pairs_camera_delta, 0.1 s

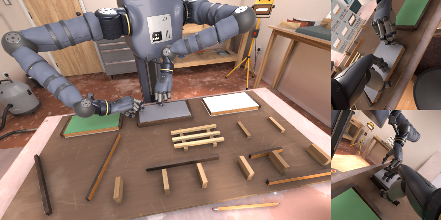R -135 10 704, 47 50 72, 72 -69 0, 31, tips 15 24 124, 24 69 125, 6 70 126, -10 40 66, -21 39 59. L -14 -50 754, 11 69 72, 35 -70 62, 30, tips 15 -24 124, 24 -69 125, 6 -69 125, -10 -40 66, -21 -39 60. Base. Camera 482, -6 -78 -63

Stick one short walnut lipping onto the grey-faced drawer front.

R: position x=+6 y=+10 z=-10 rotation rx=-0.1 ry=+0.3 rz=-0.4 grip=+1 thumb thumb_x=+0 thumb_y=+0 thumb_z=+0 middle middle_x=+0 middle_y=+0 middle_z=+0 ring ring_x=+0 ring_y=+0 ring_z=+0 little little_x=+0 little_y=+0 little_z=+0 | L: position x=+0 y=+1 z=+2 rotation rx=+0.3 ry=+0.1 rz=-0.1 grip=+1 thumb thumb_x=+0 thumb_y=+0 thumb_z=+1 index index_x=+0 index_y=-3 index_z=+1 middle middle_x=+1 middle_y=-1 middle_z=+0 little little_x=+0 little_y=+0 little_z=+0 | base forward=+0 left=+0 turn_left=+0.0
